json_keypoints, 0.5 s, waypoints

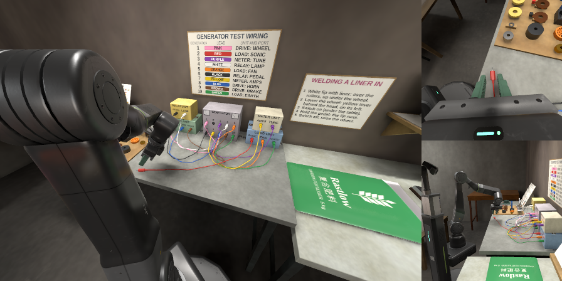R 447 -152 69, 38 48 -79, 77 -63 -1, 26. Base. Head -42 34. Camera -104 -60 500, 61 -55 -57, -67 -74 0
{"arm": {"points": [400.8, -210.0, 163.6, 429.3, -138.0, 69.0, 464.6, -166.8, 68.7]}, "base": [0.0, 0.0, 0.000], "head": [-0.739, 0.601]}

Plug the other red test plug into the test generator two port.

{"arm": {"points": [412.1, -196.2, 113.2, 441.1, -124.4, 18.7, 476.2, -153.5, 18.4]}}
